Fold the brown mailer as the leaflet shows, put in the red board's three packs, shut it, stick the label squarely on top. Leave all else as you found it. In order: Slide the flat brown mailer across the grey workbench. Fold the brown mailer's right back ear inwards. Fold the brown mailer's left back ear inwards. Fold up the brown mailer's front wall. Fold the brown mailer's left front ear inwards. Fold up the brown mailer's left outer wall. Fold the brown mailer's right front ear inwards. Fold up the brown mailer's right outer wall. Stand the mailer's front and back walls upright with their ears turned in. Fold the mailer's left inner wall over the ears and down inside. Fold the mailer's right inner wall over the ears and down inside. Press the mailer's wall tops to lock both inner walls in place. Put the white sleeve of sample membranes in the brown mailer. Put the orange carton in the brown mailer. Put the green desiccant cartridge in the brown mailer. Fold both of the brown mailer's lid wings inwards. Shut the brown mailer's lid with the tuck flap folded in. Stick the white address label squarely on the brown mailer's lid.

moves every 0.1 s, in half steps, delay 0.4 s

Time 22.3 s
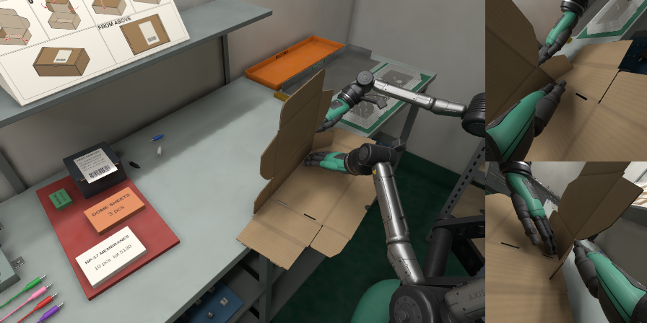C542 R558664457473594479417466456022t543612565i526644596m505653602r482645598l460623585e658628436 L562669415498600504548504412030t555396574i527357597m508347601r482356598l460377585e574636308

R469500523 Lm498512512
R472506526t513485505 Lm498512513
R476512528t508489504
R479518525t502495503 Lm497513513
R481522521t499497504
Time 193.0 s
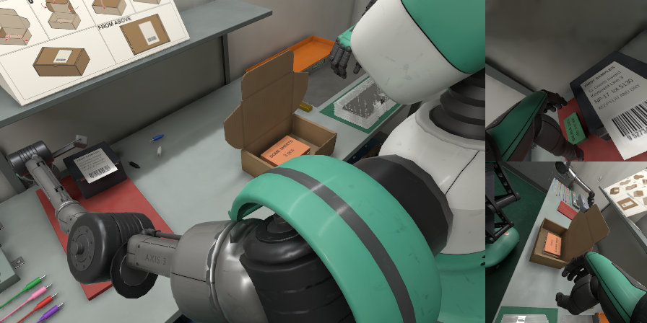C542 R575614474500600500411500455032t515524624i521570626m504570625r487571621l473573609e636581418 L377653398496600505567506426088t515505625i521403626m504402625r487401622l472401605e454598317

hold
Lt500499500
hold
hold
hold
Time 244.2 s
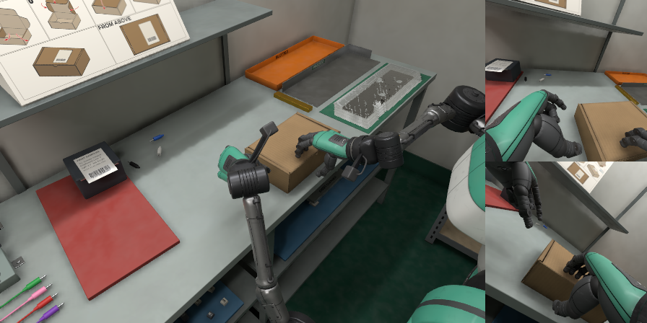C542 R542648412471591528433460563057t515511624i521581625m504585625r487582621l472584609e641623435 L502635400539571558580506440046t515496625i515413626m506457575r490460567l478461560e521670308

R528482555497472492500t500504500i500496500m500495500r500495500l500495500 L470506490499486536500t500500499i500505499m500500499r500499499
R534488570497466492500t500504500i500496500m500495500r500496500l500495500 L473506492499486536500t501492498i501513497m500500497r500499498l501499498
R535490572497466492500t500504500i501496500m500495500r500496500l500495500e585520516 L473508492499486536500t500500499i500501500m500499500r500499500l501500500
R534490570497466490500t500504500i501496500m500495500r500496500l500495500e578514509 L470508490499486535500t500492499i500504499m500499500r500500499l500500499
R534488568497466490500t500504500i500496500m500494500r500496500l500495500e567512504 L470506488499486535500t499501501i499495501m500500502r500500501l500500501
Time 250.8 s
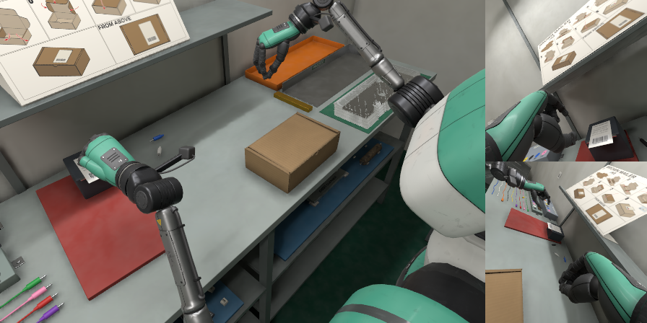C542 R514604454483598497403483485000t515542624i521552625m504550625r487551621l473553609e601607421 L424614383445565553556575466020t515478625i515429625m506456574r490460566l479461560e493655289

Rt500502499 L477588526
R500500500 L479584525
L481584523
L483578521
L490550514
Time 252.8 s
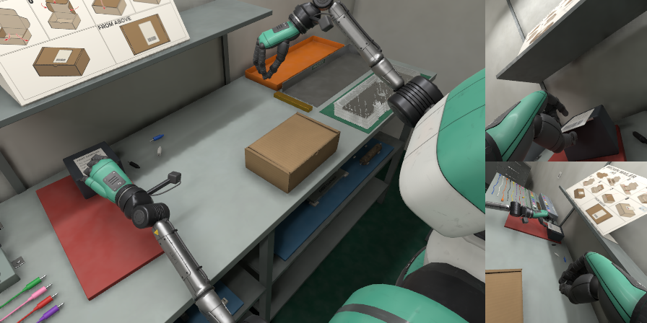C542 R514604454483598497403483485000t515542624i521552625m504550625r487551621l473553609e601608421 L409640401439553559549584475020t515478625i515429625m506456574r490460566l479461560e501657302

hold
L500498498
hold
Rt500503499 L500498498
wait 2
Lt500496500i500502501
Lt500494500i500504501
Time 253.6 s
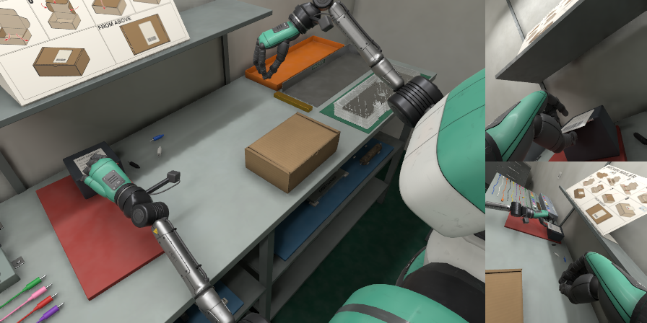C542 R514604454483598497403483485000t515542624i521552625m504550625r487551621l473553609e601608421 L409640401439553559549584475020t515478625i515429625m506456574r490460566l479461560e501656302

Lt500494500i500505500
Lt500494500i500507500
Lt500495500i501507500
Lt500495500i501506500
Lt500495500i501507500
Lt499495500i500507500
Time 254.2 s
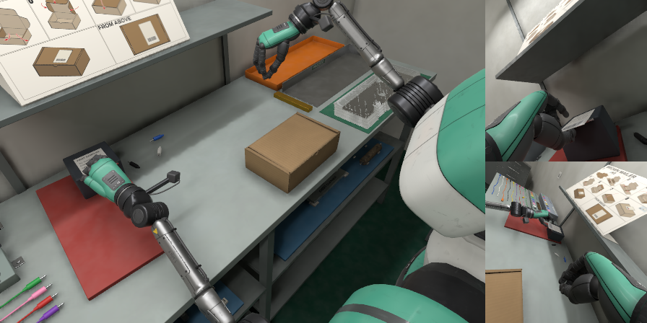C542 R514604454483598497403483485000t515542624i521552625m504550625r487551621l473553609e601608421 L409640401439553559549584475012t515472625i515433626m506456574r490460566l479461560e501656302

Lt499495500i500507500
Lt500495499i501507499
Lt500494500
Lt501498499i501504499
Lt501494498i501508498m500500498r500500498l500500499
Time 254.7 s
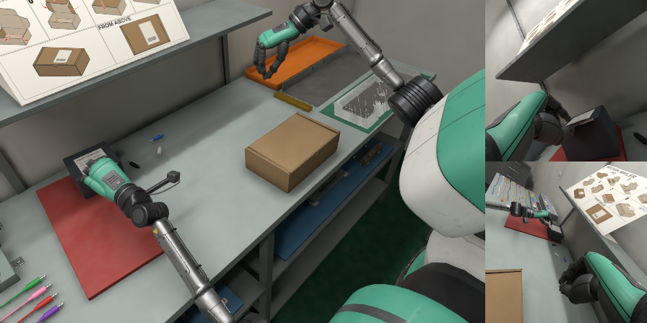C542 R514604454483598497403483485000t515542624i521552625m504550625r487551621l473553609e601608421 L409640401439553559549584475000t515464625i516443626m506456574r490460566l479461560e501656302

Lt501490496i502512496m500500497r500500497l501500497
Lt501489496i502513495m500500497r500500497
L500498500498500498500i501510496m500500497r500500497l501500497
L498492502488500490500t501488495m500500497r500500497
L495486507477500481500m500500497r500500497l500500498
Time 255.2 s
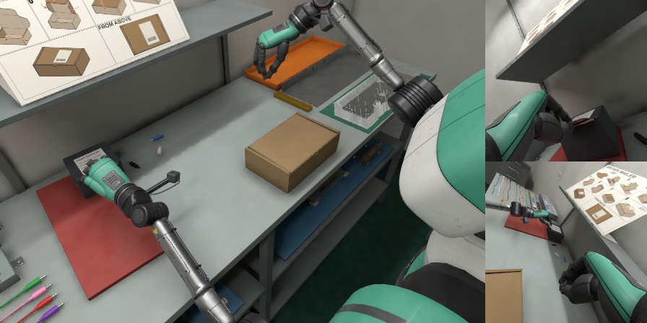C542 R514604454483598497403483485000t515542624i521552625m504550625r487551621l473553609e601608421 L409640401439553559549584475000t515461624i517449626m506456573r490460565l479461559e501656302

L493484507472500476500t502487496i501507497m500500497r500500497l500500498
L493486507470500474500
L493486509470500474500t502488496m500500497r500499497l500499498
L491484509470500474500
L490482512470500476500m500500497l500499498
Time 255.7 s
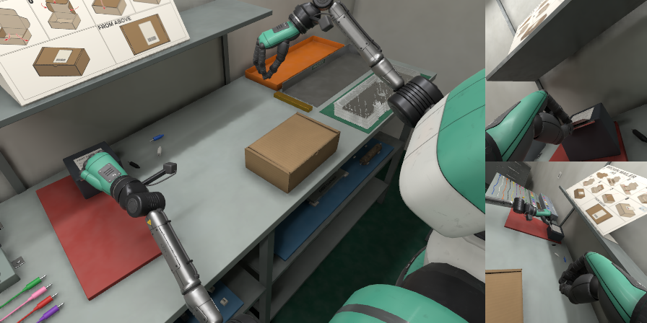C542 R514604454483598497403483485000t515542624i521552625m504550625r487551621l473553609e601608421 L408639402444564553556576467000t515462624i517452625m506456568r490460561l479461555e495652301

L488476516472500478500
L485470518479500481500t502487496m500499498r500499499l500499499
L483468521484500486500
L483468521489500492500
L483466521r499499499
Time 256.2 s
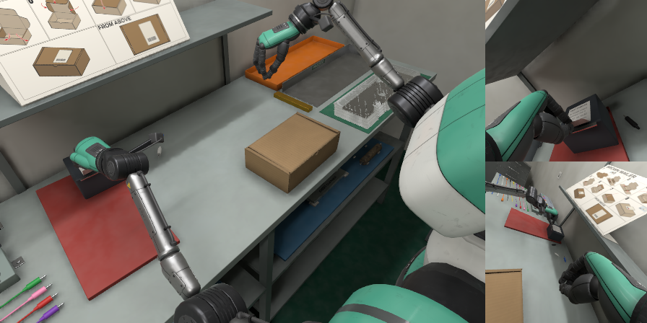C542 R514604454483598497403483485000t515542624i521552625m504550625r487551621l473553609e601608421 L406636404462587532571550450000t515462624i517452625m506456564r490459557l478459552e486636307

L486466516507500505500
L490466512518500514500
L491470509525500521500
L495470505528500524500
L503470495530500526500
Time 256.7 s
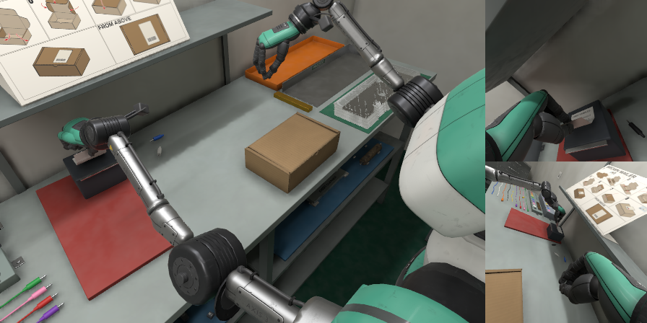C542 R514604454483598497403483485000t515542624i521552625m504550625r487551621l473553609e601608421 L402628409470593522574537445000t515461624i517452625m506455563r490458556l478459551e485614319

L514472486528500524500
L526476468518500515500
L536478456509500509500
L543480447502500502500
L546486445498500498500e494536448
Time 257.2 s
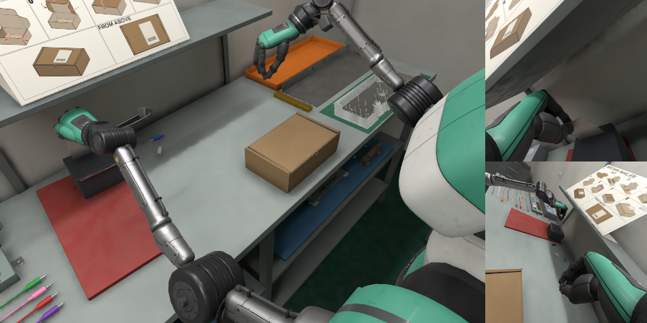C542 R514604454483598497403483485000t515542624i521552625m504550625r487551621l473553609e601608421 L401619411453577542565563457000t515461624i517452625m506455563r490458556l478459551e485624315

L550490440495500495500
L554494438493500493500
L555496433491500493500
L554498438491500493500
L534500459t503487495i501505498r500499500
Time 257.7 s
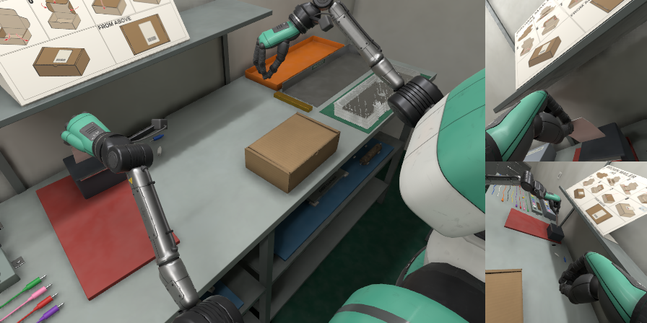C542 R514604454483598497403483485000t515542624i521552625m504550625r487551621l473553609e601607421 L411614399449572547561568460000t515461624i517452625m506455563r490458556l478459551e484638302

hold
hold
hold
hold
hold
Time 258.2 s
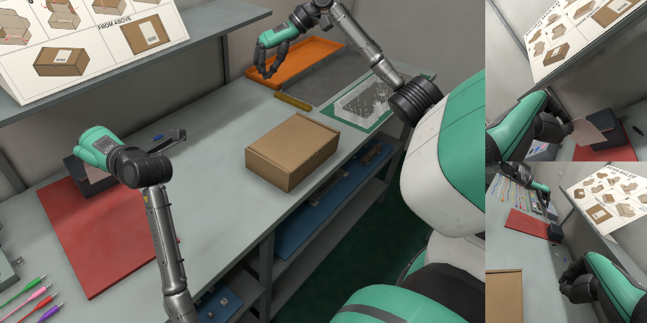C542 R514604454483598497403483485000t515542624i521552625m504550625r487551621l473553609e601607421 L423613385452577543564564457000t515461624i517451625m506455563r490457556l478459551e484645291

B499498501
B497491502
B493481504
B490470505
B487461507
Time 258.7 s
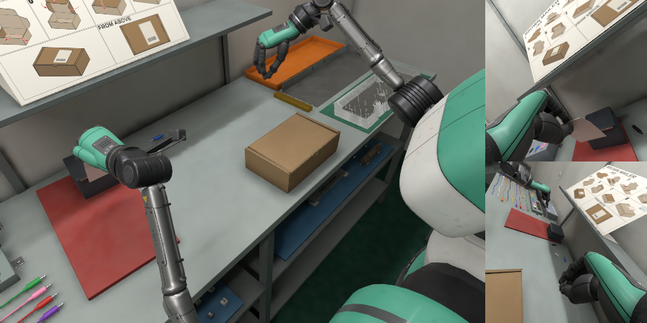C542 R514604454483598497403483485000t515542624i521552625m504550625r487551621l473553609e601607421 L422614385453577542564563457000t515461624i517451625m506455563r490457556l478459551e484645291

B485455508
B483451509
B482448510
B482448510
B482449510
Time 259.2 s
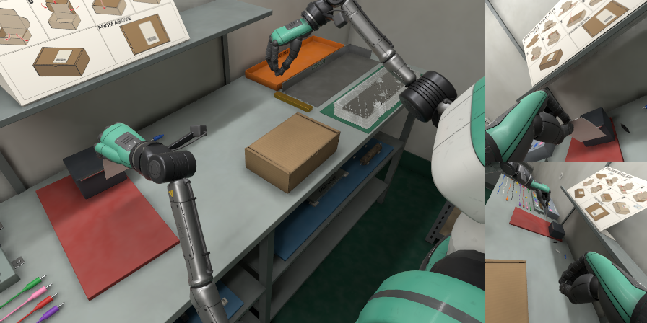C542 R525604459483599496403483483000t515542624i521552625m504550625r487551621l473553609e610607427 L434614388452577542565563458000t515461624i517451625m506455563r490457556l478459551e495645295

B484453509
B486459508
B489467506
B491476504
B495486502
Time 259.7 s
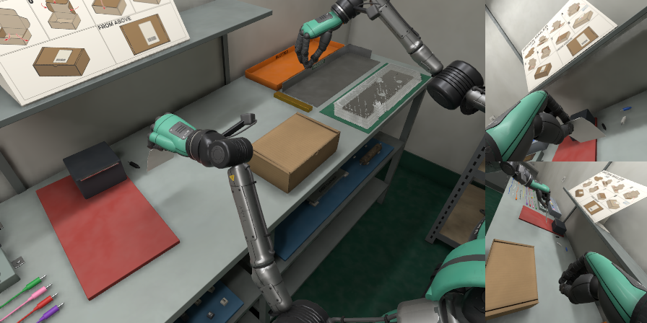C542 R545604469483598496404483480000t515542624i521552625m504550625r487551621l473553609e631607439 L457613395450577540567563460000t515461624i517451625m506455563r490457556l478459551e521645303

hold
hold
hold
hold
hold
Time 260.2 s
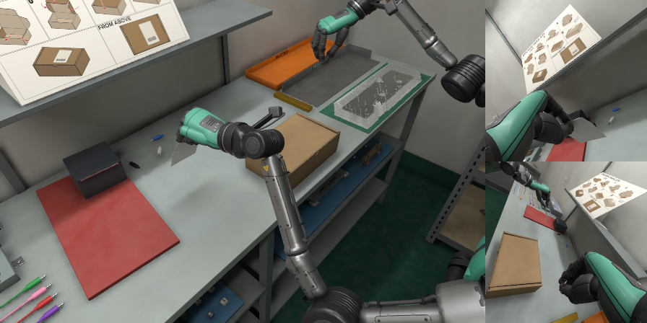C542 R556604474483598495404482478000t515542624i521552625m504550625r487551621l473553609e644608447 L469613399450577539567563461000t515461624i517451625m506455563r490457556l478459551e537645309

hold
hold
hold
L527496518490504489500
L556490536481508483500
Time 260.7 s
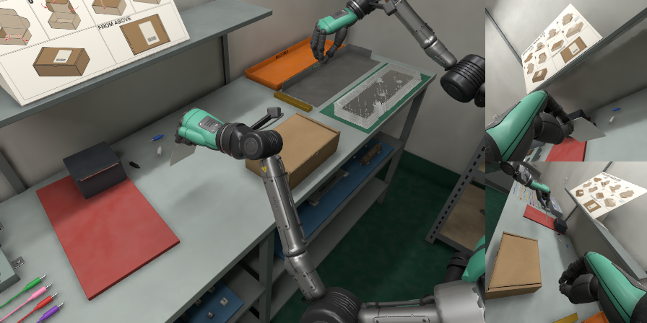C542 R555604474483598495404483478000t515542624i521552625m504550625r487551621l473553609e643607447 L468613398450577539567563461000t515461624i517451625m506455563r490457556l478459551e537645309

L578488549484508484500t504486495
L586494552
L590496551498498498500
L592496551502496502500
L593500553502496502500
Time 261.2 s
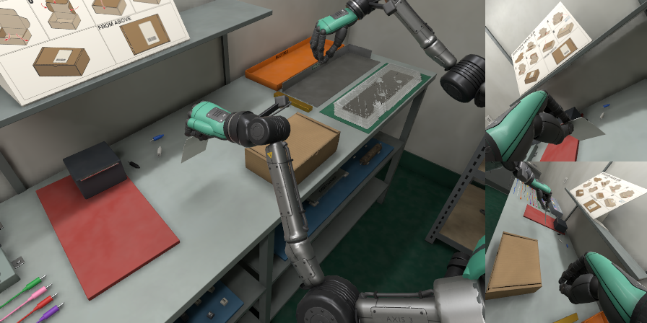C542 R555604474483598496404483478000t515542624i521552625m504550625r487551621l473553609e643607447 L476613403457584534570554454000t515461624i517451625m506455563r490457556l478459551e536642313

L593504553502496502500e522500539
L593506553502496502500e504484530
L592508551503496504500e491468522
L590512550502496502500e492462525
L590514550502496502500e509474537
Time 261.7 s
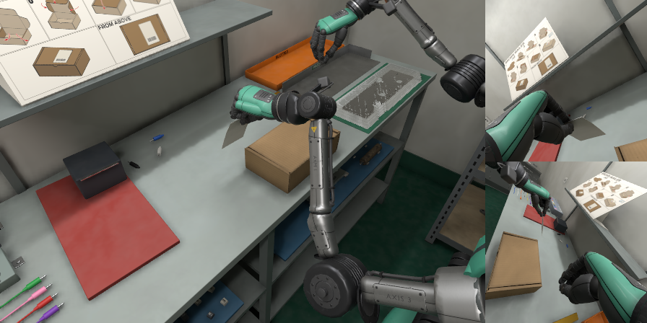C542 R555604474483598495404483478000t515542624i521552625m504550625r487551621l473553609e643607447 L500613417458585533572553455000t515461624i517451625m506455563r490457556l478459551e541642326

L586518548502496502500e527490547
L579516545e535498547
L570514538502498500500e534498541
L559512532
L535508517
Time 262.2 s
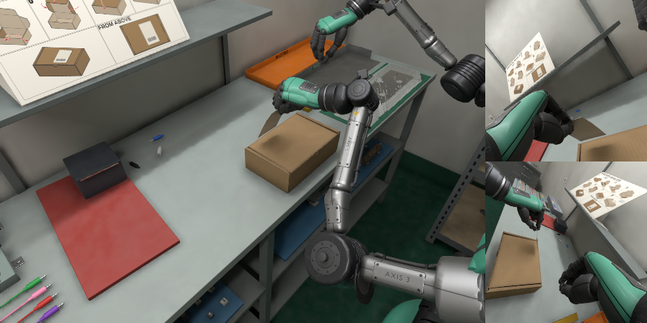C542 R555604474483598496404483478000t515542624i521552625m504550625r487551621l473553609e644607447 L524616431454582533572556460000t515461624i517451625m506455563r490457556l478459551e542636334

L513502506500500500500
hold
hold
L500512498512500512500
L499526496522498523500
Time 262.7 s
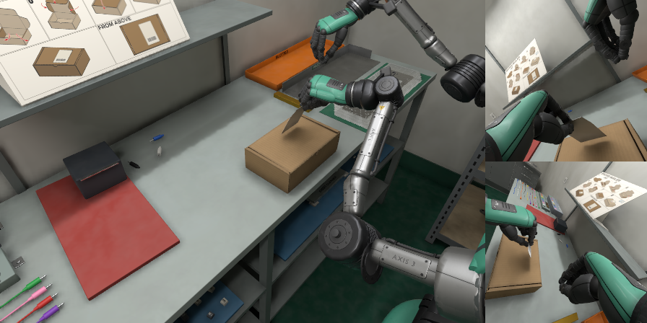C542 R555604474483598495404483478000t515542624i521552625m504550625r487551621l473553609e644607447 L539619439453582533572557461000t515461624i517451625m506455563r490457556l478459551e550635344

L503538493520498523500
L507538493512500514500
L511538490
L512540488497500496500
L512538488493500491500e503510492
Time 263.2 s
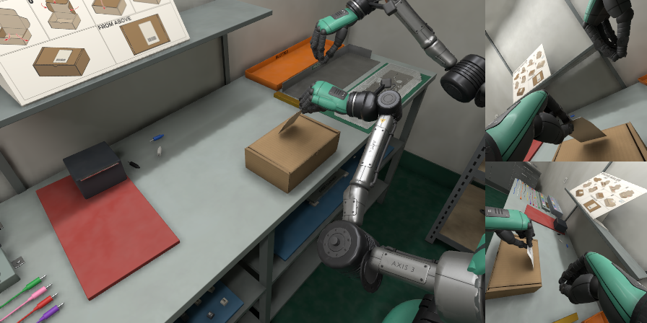C542 R555604474483598495404483478000t515542624i521552625m504550625r487551621l473553609e644607447 L538622438445573540566568468000t515461624i517451625m506455563r490457556l478459551e549638341

L512536488490500489500
L510534488491500491500
L509532491491500491500
L505520495
hold
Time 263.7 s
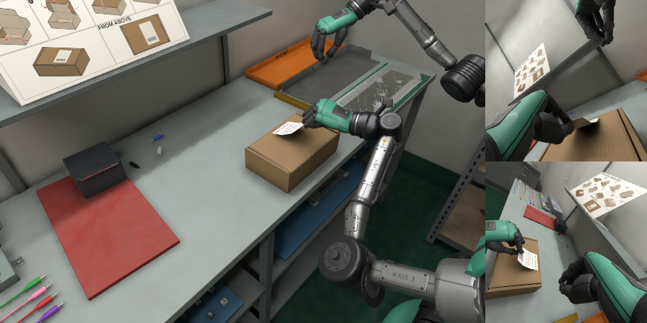C542 R555604474483598495404483478000t515542624i521552625m504550625r487551621l473553609e644607447 L541632436444573540566568468000t515461624i517451625m506455563r490457556l478459551e550644336

hold
hold
hold
hold
L502498500
